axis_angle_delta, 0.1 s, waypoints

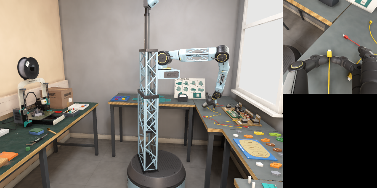R 609 142 32, -5 70 -71, 97 20 12, 6, tips 0 -17 159, 30 95 177, 0 12 161, -30 105 172. Base. Camera -506 -1774 635, 19 96 -21, 98 -19 0

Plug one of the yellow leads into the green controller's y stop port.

position: 0.5 -0.1 1.4; gripper: 0.0; thumb: 0.0 1.0 -0.6; index: 0.0 0.1 0.0; middle: 0.0 -1.6 -0.9; ring: 0.0 -0.5 0.2
base: 0.1 0.0 0.0
